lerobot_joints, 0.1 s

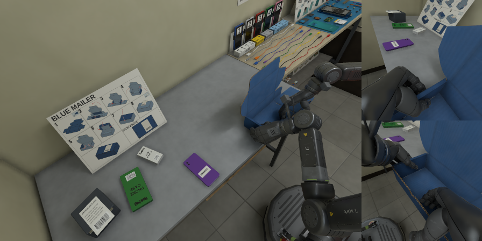R joints 34 40 -55 107 62 -62 27, 367 -71 832, -39 26 -88, 81 55 -20, 71, tips 15 4 125, 21 89 126, 4 90 126, -11 86 120, -28 92 108. L joints 12 7 -43 106 -33 -94 129, 452 94 835, 62 -24 -75, -24 -96 11, 6, tips 18 -29 124, 21 -52 125, 5 -49 125, -13 -49 121, -28 -49 109. Torso joints 339. Base. Camera 177 598 1575, 57 -31 -76, -62 -78 -14
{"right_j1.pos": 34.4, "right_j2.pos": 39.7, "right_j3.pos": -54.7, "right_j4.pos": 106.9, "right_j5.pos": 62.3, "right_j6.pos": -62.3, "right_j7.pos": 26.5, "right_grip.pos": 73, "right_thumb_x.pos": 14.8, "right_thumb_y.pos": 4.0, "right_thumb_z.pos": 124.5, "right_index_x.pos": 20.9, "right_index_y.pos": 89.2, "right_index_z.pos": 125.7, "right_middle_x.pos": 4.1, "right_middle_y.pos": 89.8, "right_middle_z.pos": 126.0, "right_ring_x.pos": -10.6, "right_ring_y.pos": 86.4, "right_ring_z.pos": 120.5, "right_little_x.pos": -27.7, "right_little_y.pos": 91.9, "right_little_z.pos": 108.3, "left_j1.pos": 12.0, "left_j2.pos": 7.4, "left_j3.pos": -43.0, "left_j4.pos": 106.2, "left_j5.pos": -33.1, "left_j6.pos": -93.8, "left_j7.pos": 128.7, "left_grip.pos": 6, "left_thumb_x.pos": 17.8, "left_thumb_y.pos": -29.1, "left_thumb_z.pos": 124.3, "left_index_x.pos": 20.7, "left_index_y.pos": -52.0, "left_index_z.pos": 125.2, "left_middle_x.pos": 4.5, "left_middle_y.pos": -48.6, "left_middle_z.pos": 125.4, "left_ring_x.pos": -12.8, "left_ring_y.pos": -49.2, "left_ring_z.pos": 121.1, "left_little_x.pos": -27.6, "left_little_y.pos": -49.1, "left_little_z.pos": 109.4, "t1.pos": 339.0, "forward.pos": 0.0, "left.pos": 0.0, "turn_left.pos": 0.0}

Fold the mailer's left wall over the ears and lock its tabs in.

{"right_j1.pos": 33.8, "right_j2.pos": 39.3, "right_j3.pos": -55.3, "right_j4.pos": 105.6, "right_j5.pos": 62.1, "right_j6.pos": -62.0, "right_j7.pos": 25.8, "right_grip.pos": 73, "right_thumb_x.pos": 14.8, "right_thumb_y.pos": 4.1, "right_thumb_z.pos": 124.5, "right_index_x.pos": 20.8, "right_index_y.pos": 88.5, "right_index_z.pos": 125.7, "right_middle_x.pos": 4.1, "right_middle_y.pos": 90.0, "right_middle_z.pos": 126.0, "right_ring_x.pos": -12.6, "right_ring_y.pos": 90.0, "right_ring_z.pos": 121.7, "right_little_x.pos": -27.7, "right_little_y.pos": 92.0, "right_little_z.pos": 108.3, "left_j1.pos": 15.8, "left_j2.pos": 6.0, "left_j3.pos": -43.4, "left_j4.pos": 104.1, "left_j5.pos": -30.3, "left_j6.pos": -100.0, "left_j7.pos": 119.6, "left_grip.pos": 0, "left_thumb_x.pos": 16.0, "left_thumb_y.pos": -38.7, "left_thumb_z.pos": 122.0, "left_index_x.pos": 20.4, "left_index_y.pos": -51.5, "left_index_z.pos": 125.0, "left_middle_x.pos": 4.7, "left_middle_y.pos": -44.1, "left_middle_z.pos": 123.6, "left_ring_x.pos": -12.8, "left_ring_y.pos": -49.3, "left_ring_z.pos": 121.1, "left_little_x.pos": -27.6, "left_little_y.pos": -49.8, "left_little_z.pos": 109.3, "t1.pos": 338.5, "forward.pos": 0.0, "left.pos": -0.1, "turn_left.pos": 0.0}
